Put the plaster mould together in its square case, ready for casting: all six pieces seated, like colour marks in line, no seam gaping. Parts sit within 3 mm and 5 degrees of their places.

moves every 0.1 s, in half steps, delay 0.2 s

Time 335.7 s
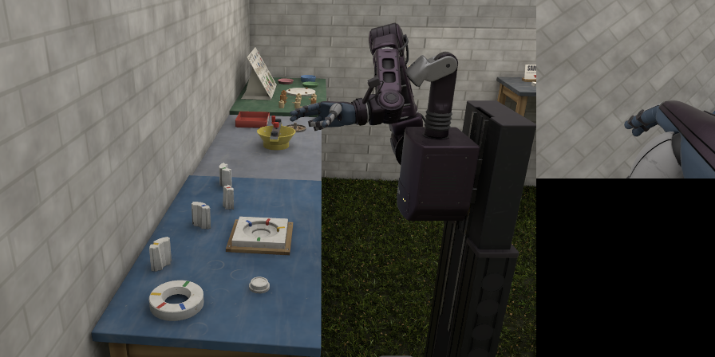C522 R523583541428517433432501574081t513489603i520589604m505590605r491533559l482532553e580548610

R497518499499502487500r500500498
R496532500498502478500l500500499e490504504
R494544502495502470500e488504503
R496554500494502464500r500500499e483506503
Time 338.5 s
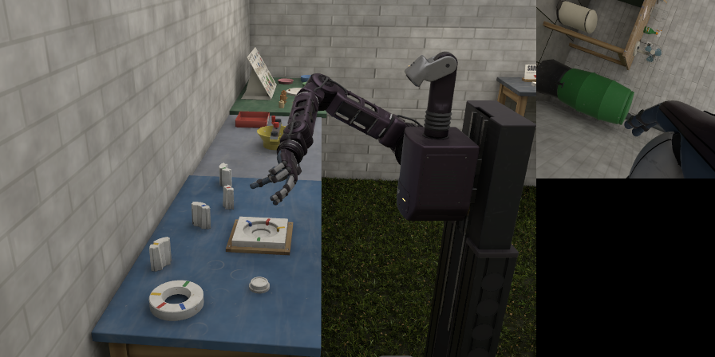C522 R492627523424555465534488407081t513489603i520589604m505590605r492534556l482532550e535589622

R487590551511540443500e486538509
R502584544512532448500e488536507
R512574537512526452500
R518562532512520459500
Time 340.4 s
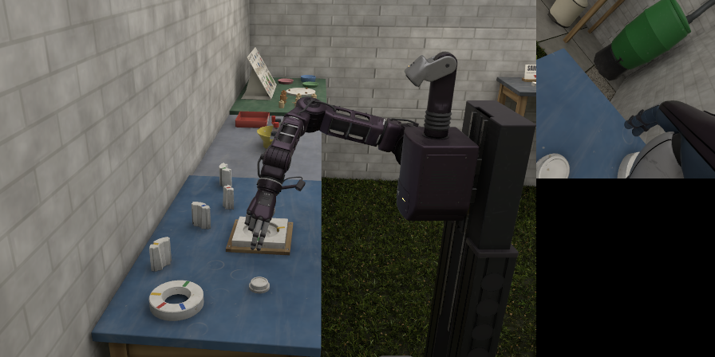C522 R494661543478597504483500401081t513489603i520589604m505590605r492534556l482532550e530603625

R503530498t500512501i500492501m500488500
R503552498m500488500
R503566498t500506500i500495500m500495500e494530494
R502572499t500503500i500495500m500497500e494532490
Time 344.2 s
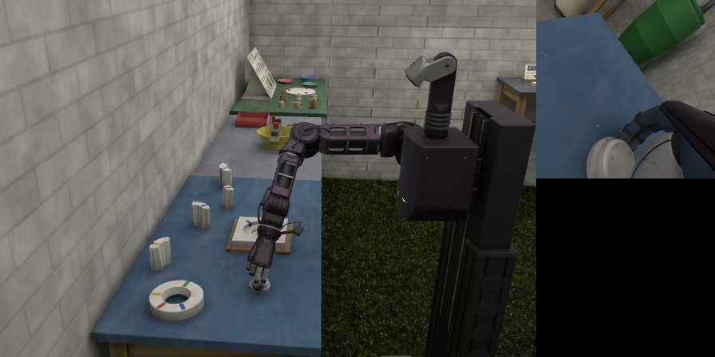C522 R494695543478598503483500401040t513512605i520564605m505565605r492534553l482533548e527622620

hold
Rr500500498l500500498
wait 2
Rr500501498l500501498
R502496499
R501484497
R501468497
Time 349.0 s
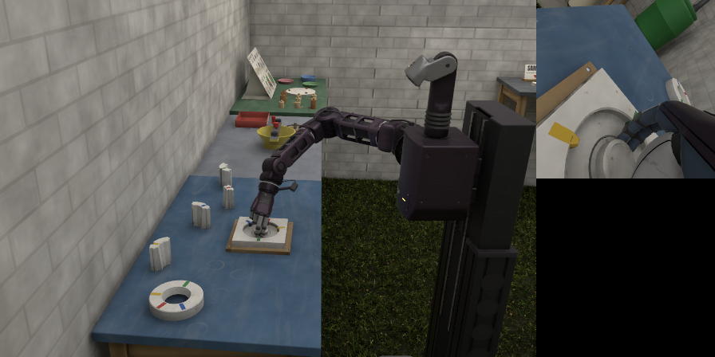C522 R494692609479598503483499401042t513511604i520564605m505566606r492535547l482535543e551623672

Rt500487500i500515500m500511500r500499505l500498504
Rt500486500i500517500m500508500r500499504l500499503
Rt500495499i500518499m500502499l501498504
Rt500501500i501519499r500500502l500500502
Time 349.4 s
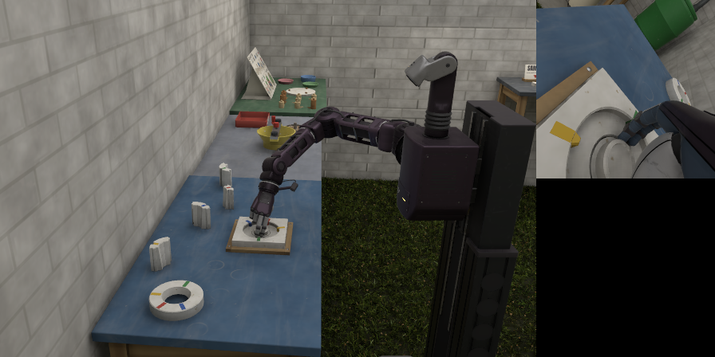C522 R495692610479598503483499401060t513500605i519567605m505577606r492534550l482534546e551623672

Rt500504500i501520498l500500502
Ri501521497l500500501
Rt500502500i502522496r500500502l500500501
R500504493500498500500i502524495l500500501
Ri502524495
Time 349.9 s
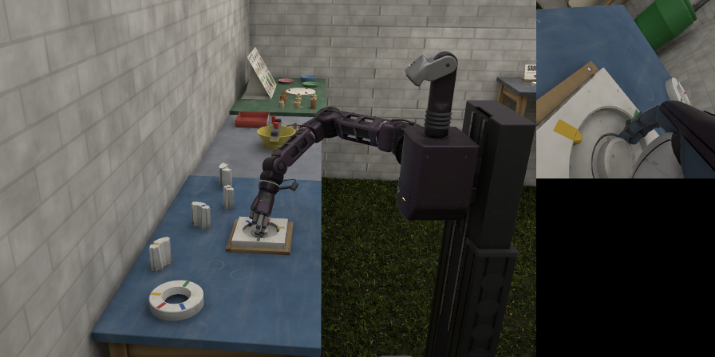C522 R495692611479598503483499401059t513501604i519569606m505576605r492534552l482534548e551623672

R501492490i502525495r500500502l501499502
R500474488i503525495
R491456508501510502500i501505499
R479444542502524503500i500497501
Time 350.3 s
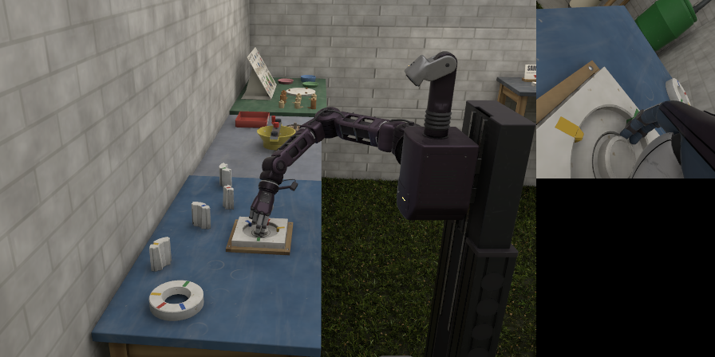C522 R495691610479598502484499401067t513502604i520586603m505576605r492534555l482533550e551623672

R465446576503538505500i499486503e529462524
R451454599504550507500i499488502
R443462609505556508500i499492501
R440464611506558510500i500497501
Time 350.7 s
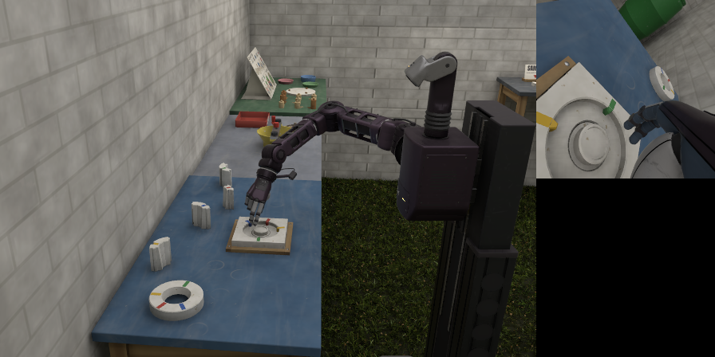C522 R489680621478597508465500406065t513502604i520582604m505576605r492534555l482533550e557616677

R441468613506558510500
R439476614508558509500e502484499
R442486607509554506500e492486491
R447490595509550506500
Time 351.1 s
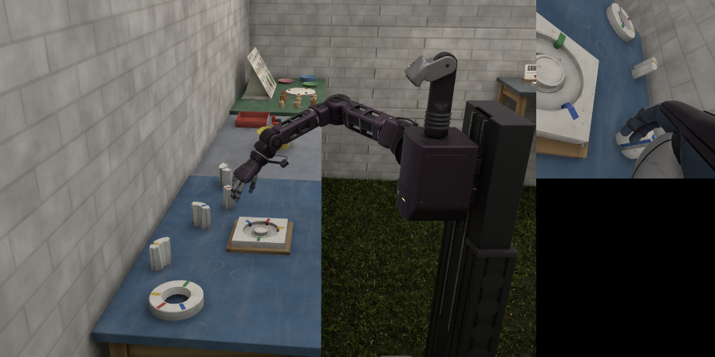C522 R476674645478595521430499429062t513502604i520577605m505576605r492534555l482533550e560613678

R459502573508540505500
R476514544507524503500
R489516521506512501500
R497510507503504501500
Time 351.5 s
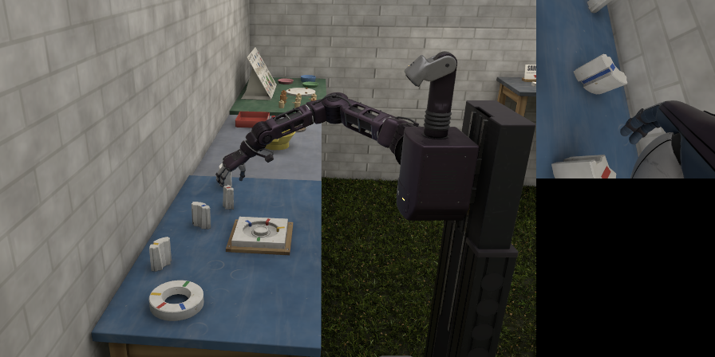C522 R467673664484593532411500455062t513502604i520577605m505576605r492534555l482533550e556613676

hold
hold
hold
hold
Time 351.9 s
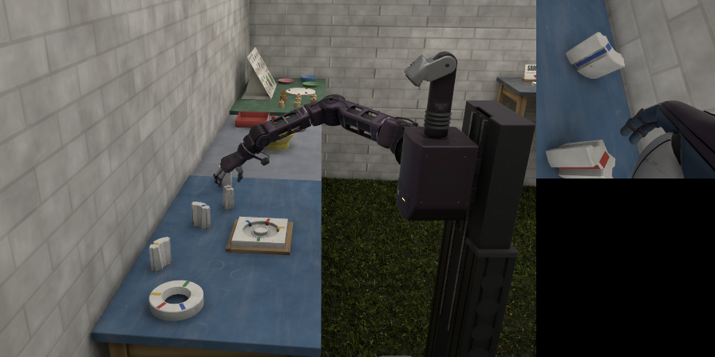C522 R466675666484593534409500458062t513502604i520577605m505576605r492534555l482533550e555613675

R502508496
R502518496
R502528496e501522502
R502532496
R503528498
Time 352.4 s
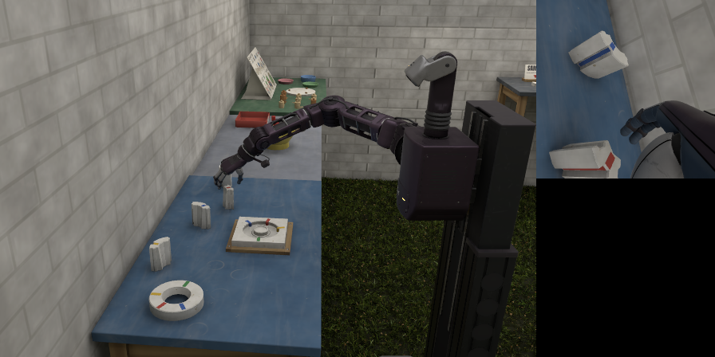C522 R466679665484593534410500457062t513502604i520577605m505576605r492534555l482533550e555615675

R502520496
hold
hold
R502498499
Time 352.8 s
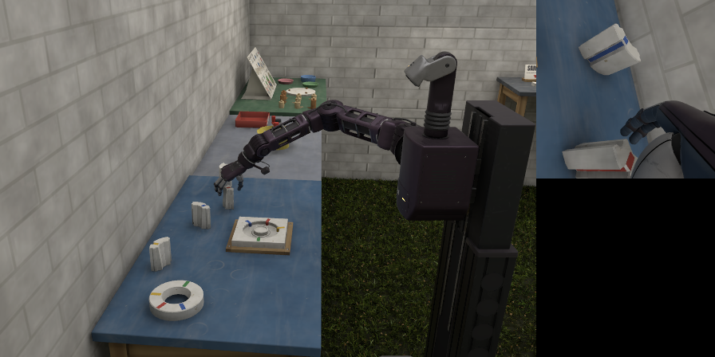C522 R466683665484593534410500457062t513502604i520577605m505576605r492534555l482533550e554618675

hold
Rt501508500i497494500m498494500
Rt502518500i498491500m498494501
Rt501516501i500496501m497496502
Rt502518499i501491500m499492499
Rt502517497i501491499m499491498
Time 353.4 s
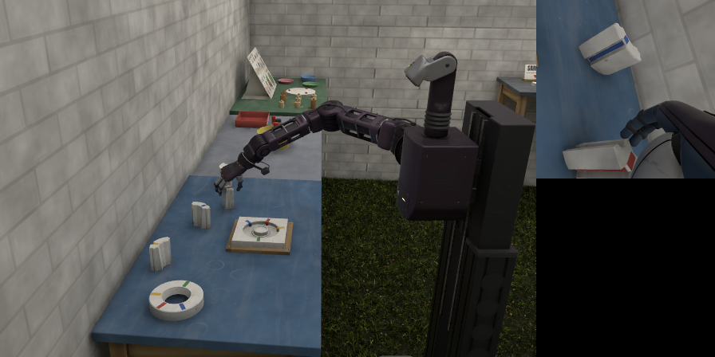C522 R466683665484593534410500457043t514515605i518570606m503571606r492534555l482533550e554618675

Rt502518496i500491499m500491498
Rt502516497i500492499m500493499
Rt502514497i500493499m500494499
Rt501515495m501493499
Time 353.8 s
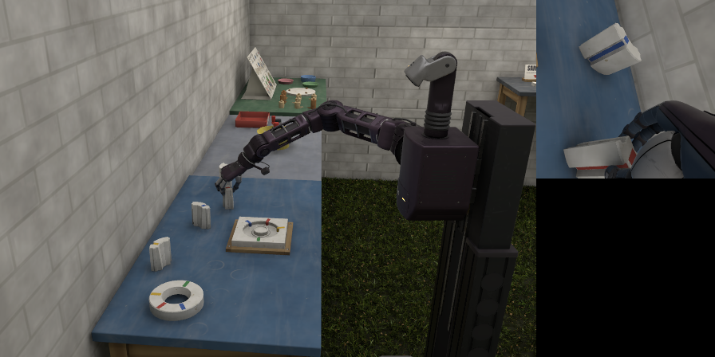C522 R466683665484593534410500457019t516531602i519563605m503562604r492534555l482533550e554618675

Rt500516494
Rt499517494i499492499
Rt498517494
hold
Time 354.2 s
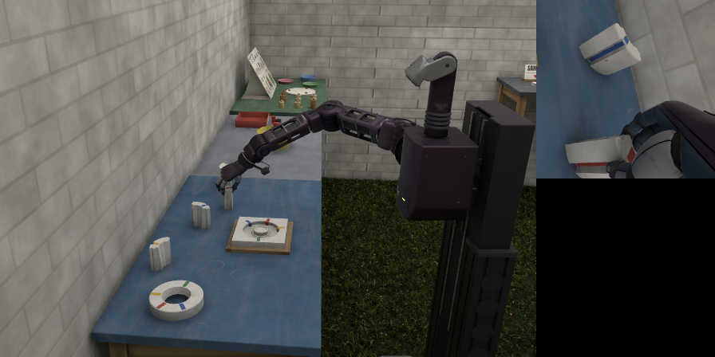C522 R466683665484593534410500457017t516533603i520562605m503561605r492534555l482533550e554618675

R502498499m500493498
R502484499
R502468499
R501460497
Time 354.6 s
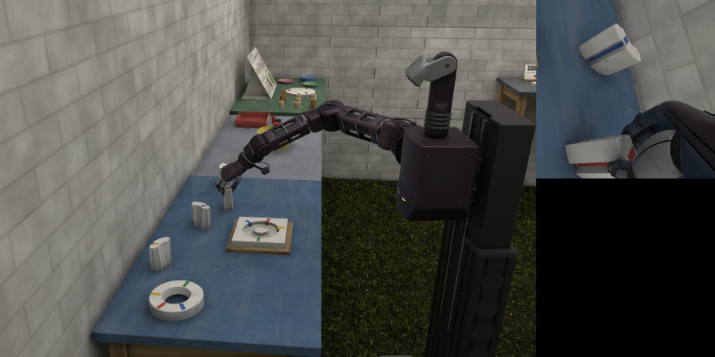C522 R466683665484593534410500457016t515534604i519563606m503562605r492534555l482533550e554618675

R502464496
R502478496
hold
hold
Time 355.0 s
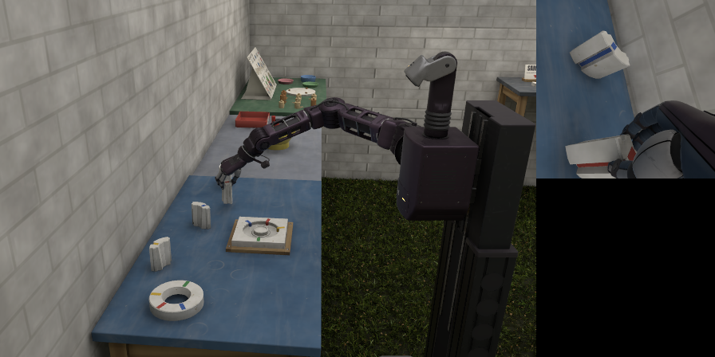C522 R466676665484593534410500457016t515534604i519563606m503562605r492534555l482533550e555615676

hold
R514494484501492502500
R526490467501482502500
R546482445498468501500
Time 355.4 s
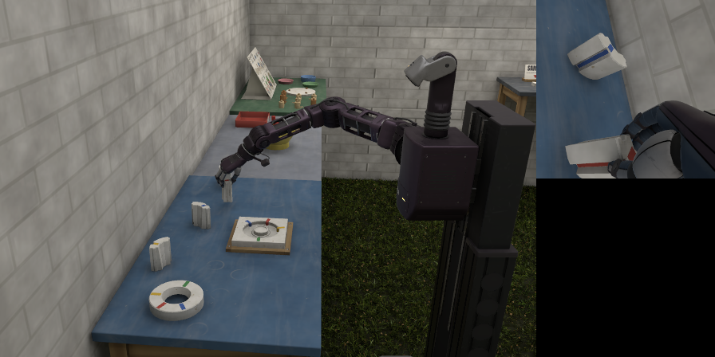C522 R466676664483593534410500456016t515534604i519563606m503562605r492534555l482533550e556615676

R560478427498458501500
R573480409498450501500e539488525
R579482400498444501500
R581488397497440499500
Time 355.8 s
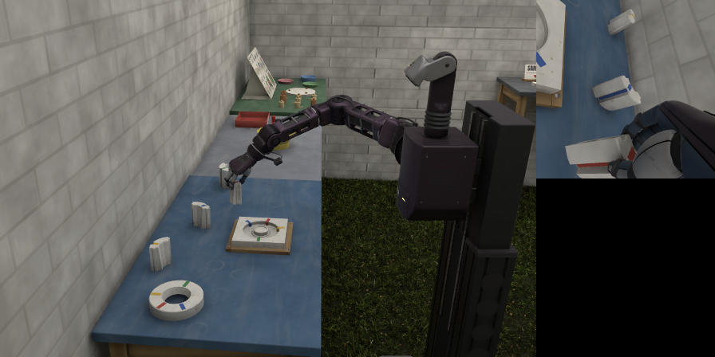C522 R477672650474593527426499433016t515534604i519563606m503562605r492534555l482533550e563614681

R578494399497442499500
R572498407497448499500
R562502418497454499500
R545510443497468499500
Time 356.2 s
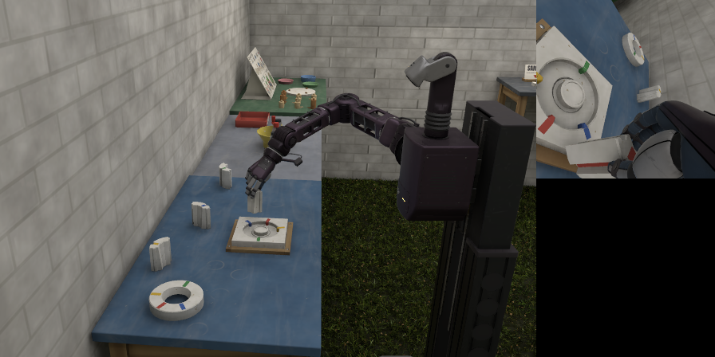C522 R494671628464593512462498407016t515534604i519563606m503562605r492534555l482533550e568614684

R526518467499482498500
R512514485499492498500
hold
R501500497
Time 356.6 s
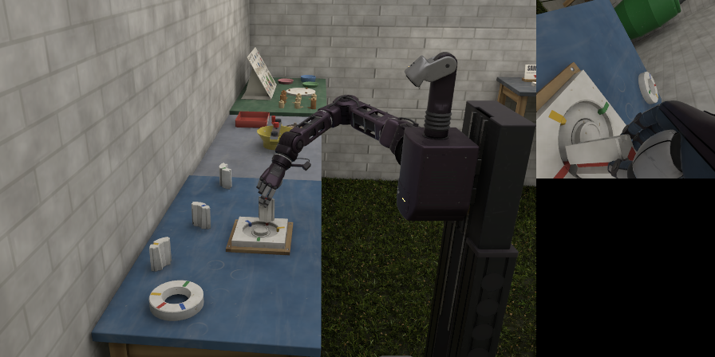C522 R499674622464593507474497403016t515534604i519563606m503562605r492534555l482533550e567615683

hold
R501500497
R500504496
R497510495
R498514497
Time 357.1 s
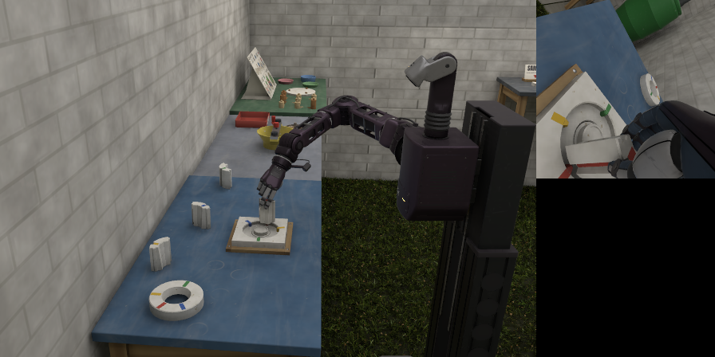C522 R499674621464593507474497403016t515534604i519563606m503562605r492534555l482533550e566616683

R501514497
R502514496e496496498
R501512497e496498498
R501508497
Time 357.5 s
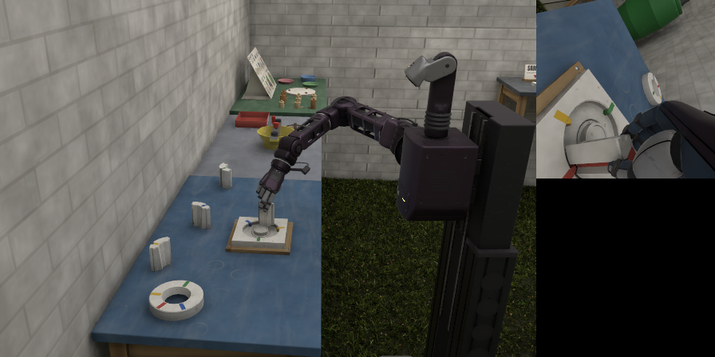C522 R498677621464593507474497403016t515534604i519563606m503562605r492534555l482533550e565616683

hold
hold
hold
Rt500508497i500495499m500496499
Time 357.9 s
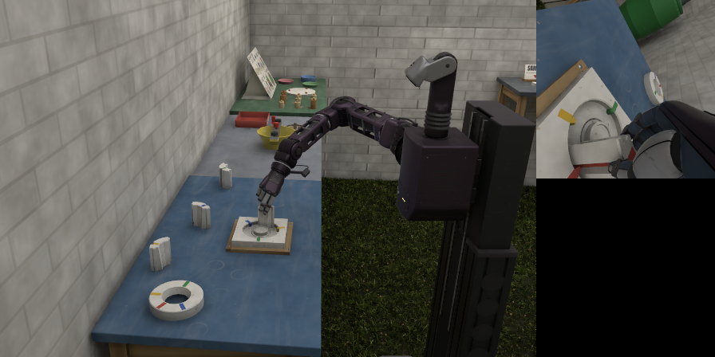C522 R498678621464593507474497403016t515534604i519563606m503563605r492534555l482533550e565616682

R502500499t501500500i500499500m500499500
Rt500498500i500502500m500502500
Rt500496500i500504500m500504500
Rt499483500i500511500m500511500
Rt498476500i500511500m501511500
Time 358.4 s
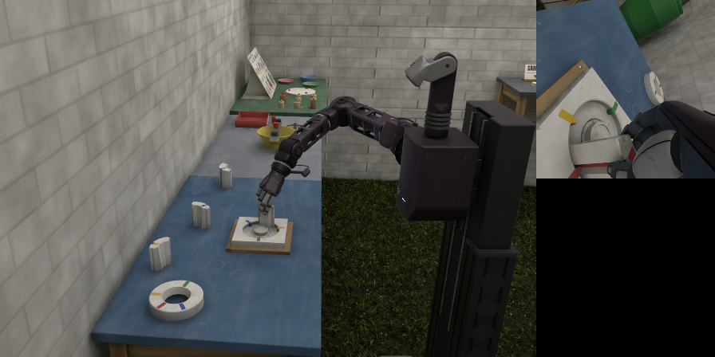C522 R498678621464593507474497403021t515532604i519565606m503565605r492534555l482533550e565616682

Rt498482500i501504499m502505500
Ri501496499m502497500
Ri501493500m502494500
Rm501495500
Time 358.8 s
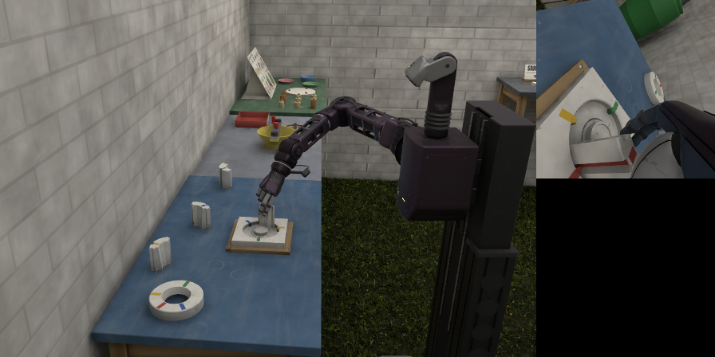C522 R498679621464593507474497403048t513511604i520571605m505571605r492534555l482533550e565616682

hold
hold
R502492499
R502478499
R501462497
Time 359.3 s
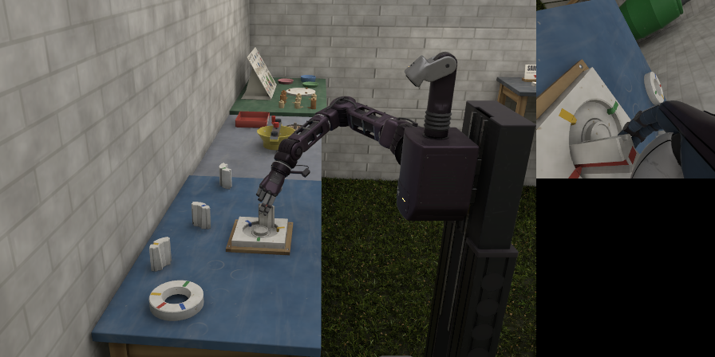C522 R498678621464593507474497403045t513511604i520568606m505568605r492534555l482533550e565616683

R501448497501500502500
R501446497
R502458496
R502476496
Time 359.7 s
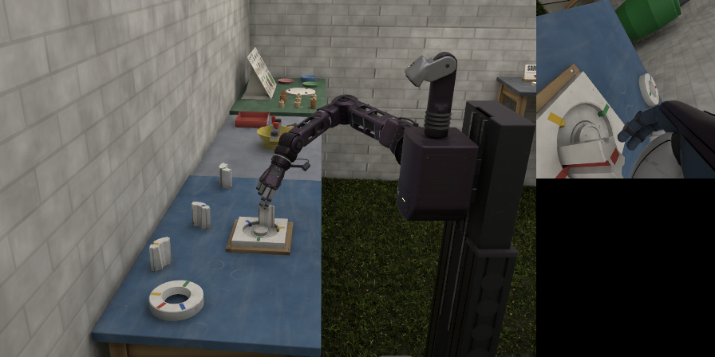C522 R498670621464593507474497403045t513511604i520568606m505568605r492534555l482533550e567614683

R502488499
hold
hold
R501500497
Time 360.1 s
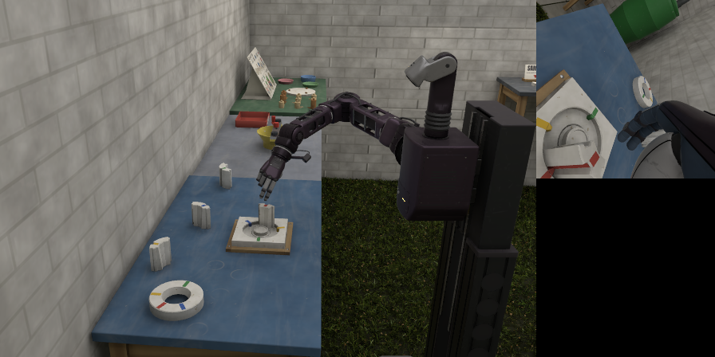C522 R498666621464593507474497403045t513511604i520568606m505568605r492534555l482533550e568613684

hold
hold
R501500497
hold
R501500497
R501500497
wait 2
B499495505
B498486513
R501500502 B496475522
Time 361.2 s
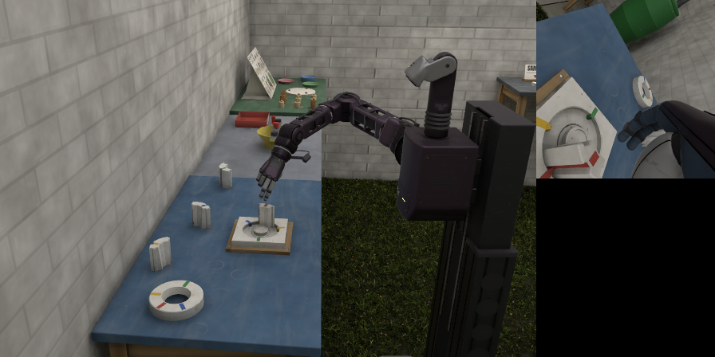C522 R498666621464593507475497403045t513511604i520568606m505568605r492534555l482533550e567613684

B495465530
B494457538
B493450544
B493445549
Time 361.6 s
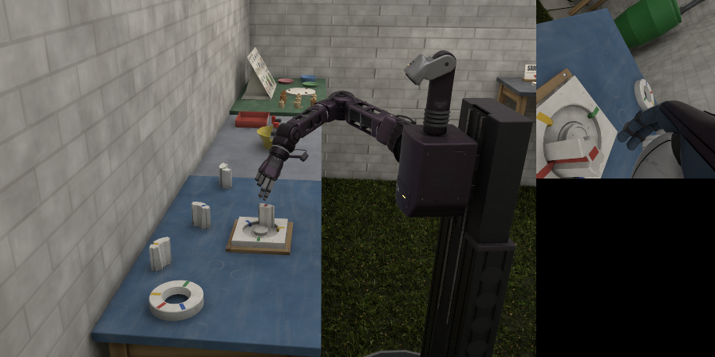C522 R497666623463593504481497402045t513511604i520568606m505568605r492534555l482533550e560613693

B493443550
B493442552
B492443551
B493445549
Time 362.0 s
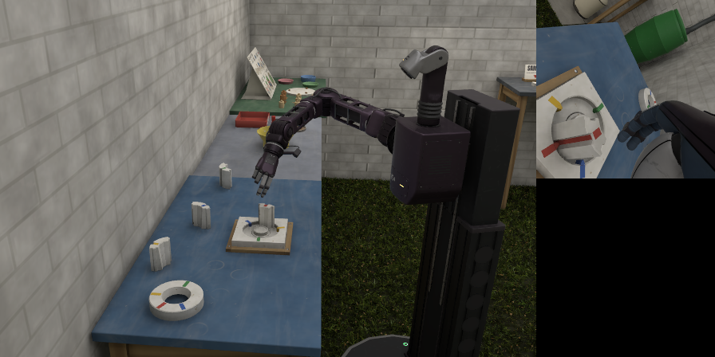C522 R494666629463593499496497400045t513511604i520568606m505568605r492534555l482533550e545613706

B493450544
B494458537
B495466530
B497475522
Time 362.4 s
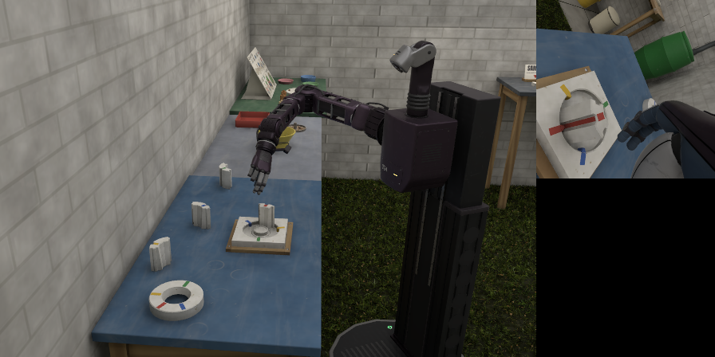C522 R489666634464593493511497401045t513511604i520568606m505568605r492534555l482533550e531613716

B498485514
hold
hold
hold
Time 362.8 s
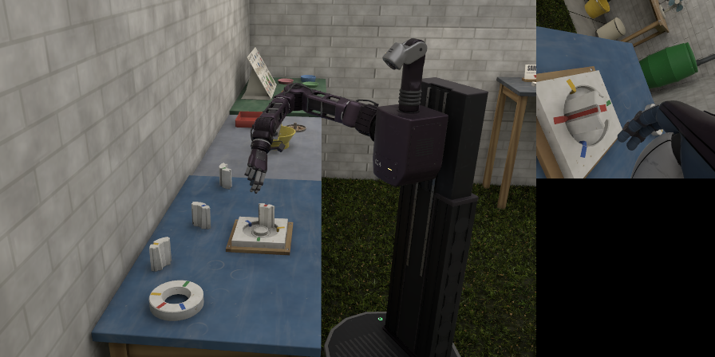C522 R488666635464593491516497401045t513511604i520568606m505568605r492534555l482533550e525613719

hold
hold
R488502500500508500500
R473502495500516500500
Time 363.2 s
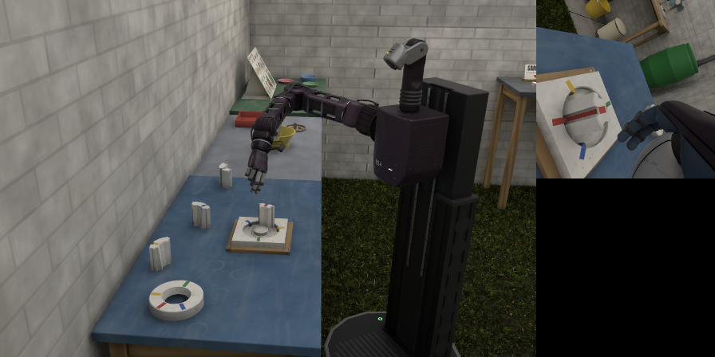C522 R488666634464593492516497401045t513511604i520568606m505568605r492534555l482533550e525613719

R452506492502526499500
R434508492503538501500
R416510494503548501500
R406512493501552502500
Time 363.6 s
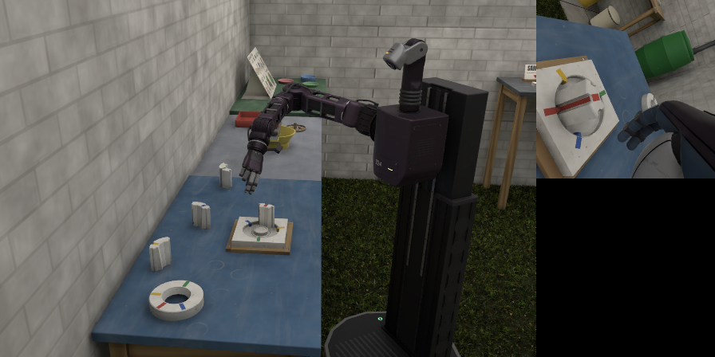C522 R480667634464593497501498400045t513511604i520568606m505568605r492534555l482533550e522612715

R403514493501554502500e470496441
R405512492503554501500e469498432
R413510493503550501500e472504433
R426512495501542502500e478506438
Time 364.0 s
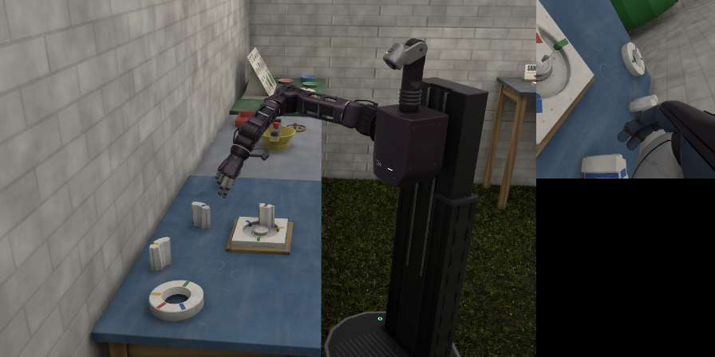C522 R461670633466593512465499406045t513511604i520568606m505568605r492534555l482533550e516611702

R450516496501528502500e486508455
R475520497501516502500
R492514498
hold
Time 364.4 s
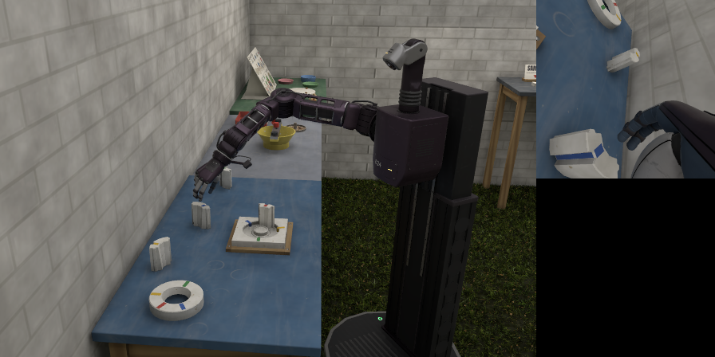C522 R447673632471593521442500419045t513511604i520568606m505568605r492534555l482533550e512613692

hold
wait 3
R503496501
hold
hold
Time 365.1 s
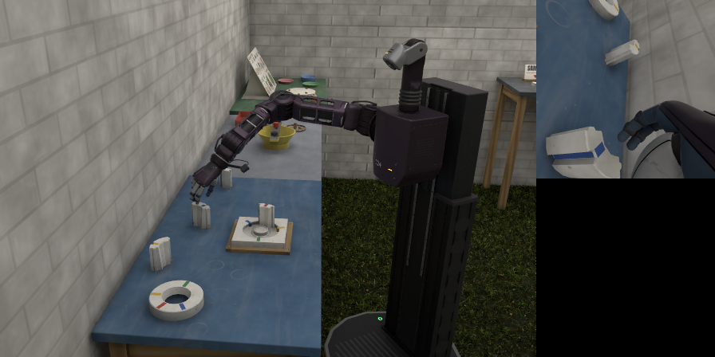C522 R446675632470593522441500420045t513511604i520568606m505568605r492534555l482533550e512614692

hold
R503510498
R503522498
R503532498
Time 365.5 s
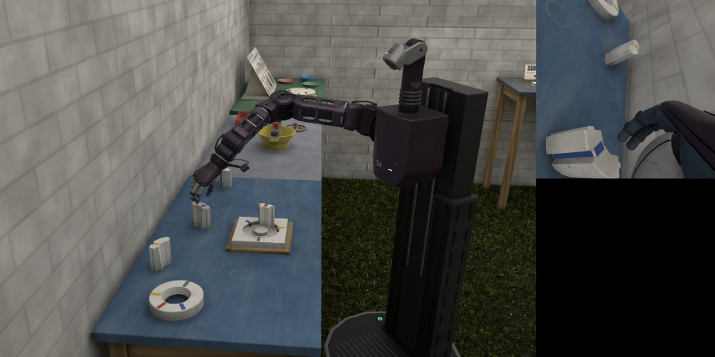C522 R446675632470593522441500420045t513511604i520568606m505568605r492534555l482533550e512614692

R502534496
R503530498
R503522498
R503512498
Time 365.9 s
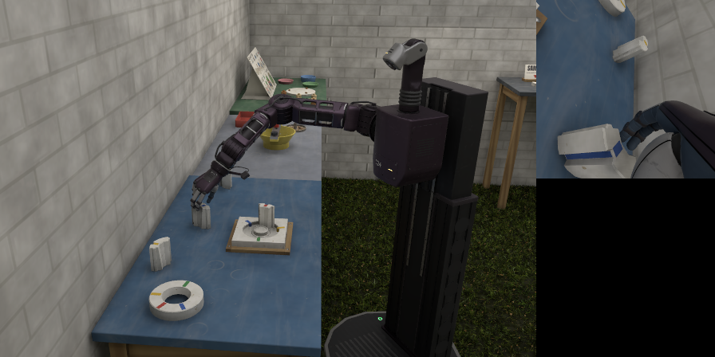C522 R446682632470593522441500420045t513511604i520568606m505568605r492534555l482533550e512618691

R503502498501500502500
hold
hold
Rt501507500i497494500m498494500
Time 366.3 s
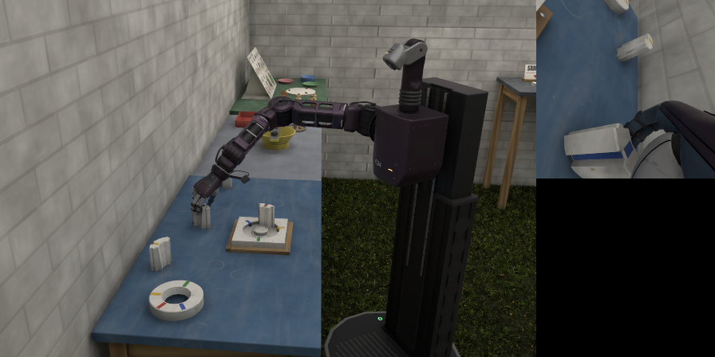C522 R447684632470593522441500420045t513511604i520568606m505568605r492534555l482533550e512619691

Rt501511501i499496501m497496501
Rt501516499i499491499m498492499
Rt502516498i500491499m499492498
Rt502517497i500491499m500491498
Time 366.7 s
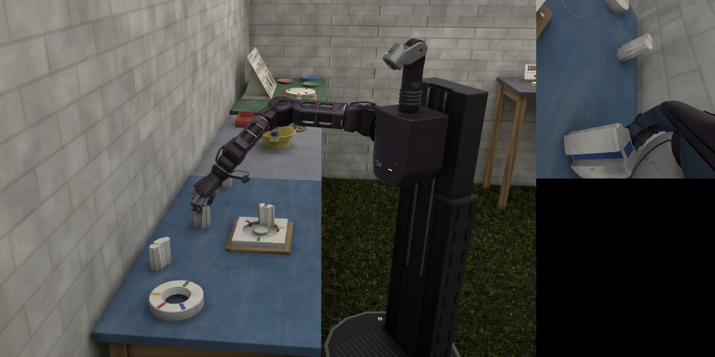C522 R447684632470593522441500420027t514523604i519561606m503562605r492534555l482533550e512619691

Rt502517496i500491498m500492497
Rt501517496m501492497
Rt500517496
Rt498518495
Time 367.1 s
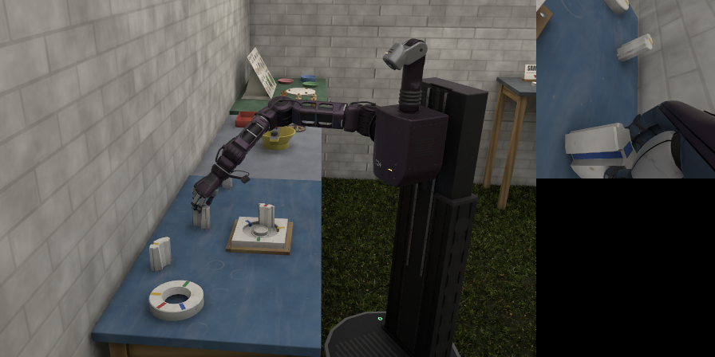C522 R447684632470593522441500420022t515525605i519560606m503560605r492534555l482533550e512619691

hold
hold
R503484501
R503468501
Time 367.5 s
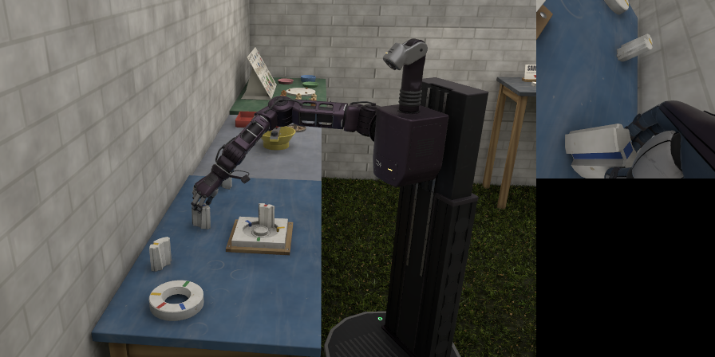C522 R447684632470593522441500420022t513526605i519560606m503561605r492534555l482533550e512619691

R502460499
R503462498
R503476498
hold
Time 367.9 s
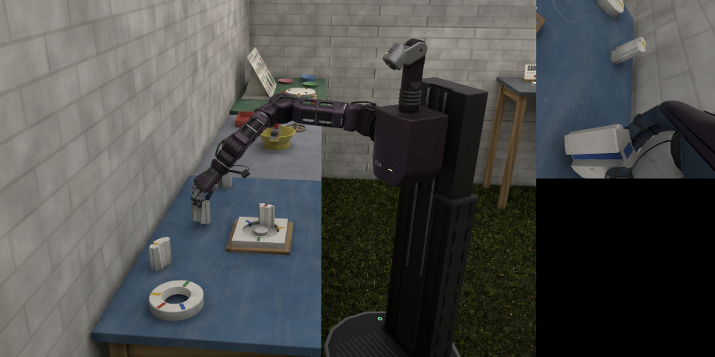C522 R447677632470593523441500420022t513526605i519560606m503561605r492534555l482533550e512616692

R502498499
hold
R503496498
R510492496500492500500
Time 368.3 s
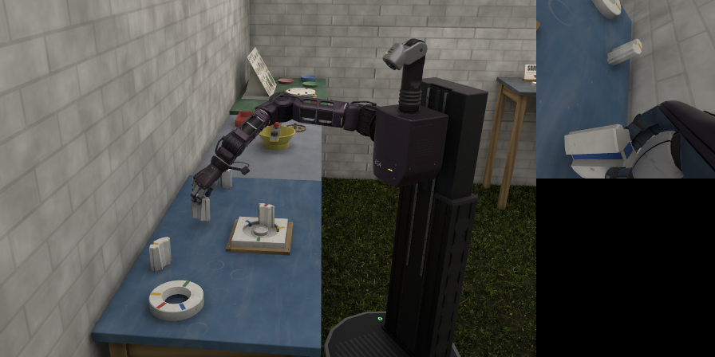C522 R447676632470593522441500420022t513526605i519560606m503561605r492534555l482533550e512615692

R517488494500482500500
R530480491500470500500e506488520
R539472487500458500500e510482527
R547468485501448502500
